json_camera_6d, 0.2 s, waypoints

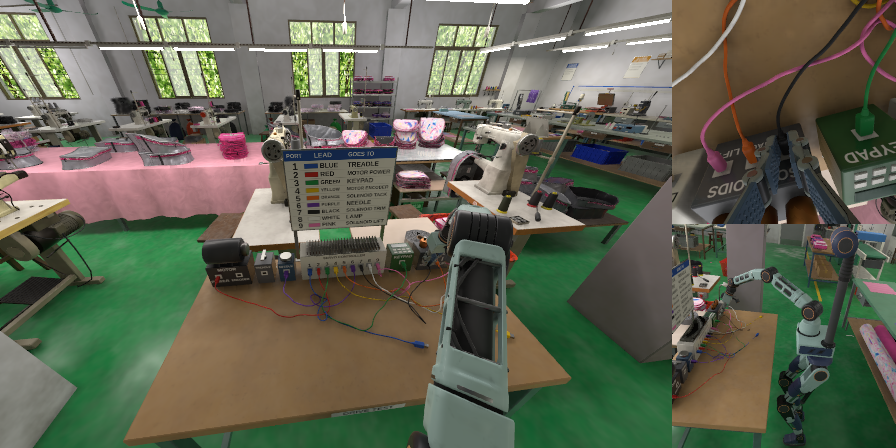R 394 159 956, -4 60 80, -99 6 -10, 13. Base. Head -6 32. Camera 722, 0 -85 -53
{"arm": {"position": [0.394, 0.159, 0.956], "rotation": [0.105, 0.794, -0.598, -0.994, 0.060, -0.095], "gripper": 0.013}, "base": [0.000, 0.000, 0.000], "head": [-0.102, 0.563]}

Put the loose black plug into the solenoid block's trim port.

{"arm": {"position": [0.394, 0.159, 0.953], "rotation": [0.105, 0.789, -0.605, -0.994, 0.059, -0.095], "gripper": 0.028}, "base": [0.000, 0.000, 0.000], "head": [-0.101, 0.561]}
